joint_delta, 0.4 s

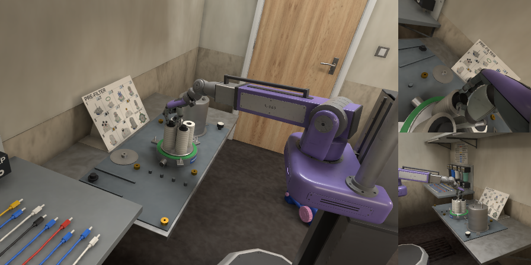R joints 29 80 83 24 -48 -40, 649 -262 917, 4 1 -100, 100 0 4, 19, tips 15 31 121, 24 64 123, 6 65 122, -8 29 64, -17 31 56. Torso joints 706. Base. Camera 341 907 1555, 12 -86 -49, -97 -22 14

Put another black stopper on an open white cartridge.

R500501500499499500504t500498500i500502500m500502500r500500500l500500500 B500500500
